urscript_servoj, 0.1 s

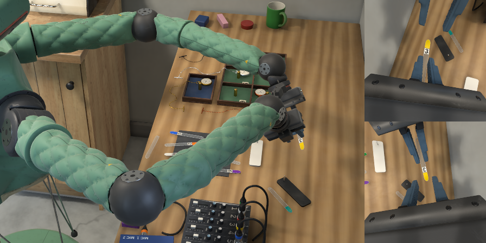R joints -24 109 23 109 94 -44 -35, 778 -542 202, 62 15 -77, 74 -45 50, 32. L joints 92 -9 -87 59 -71 49 -70, 832 -491 167, 3 -73 -68, -74 44 -51, 12. Torso joints 541. Camera -141 -1602 1353, 36 69 -63, 89 -46 0
servoj([-0.4168, 1.8995, 0.3989, 1.9067, 1.6448, -0.7638, -0.6128]) # right
rq_move(181) # right
servoj([1.6073, -0.1623, -1.5245, 1.0295, -1.2390, 0.8465, -1.2156]) # left
rq_move(228) # left
set_torso([0.541])

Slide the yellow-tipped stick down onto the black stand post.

servoj([-0.4695, 1.9318, 0.4090, 1.8927, 1.6475, -0.7125, -0.6184]) # right
servoj([1.6078, -0.1624, -1.5254, 1.0311, -1.2401, 0.8456, -1.2135]) # left
rq_move(255) # left
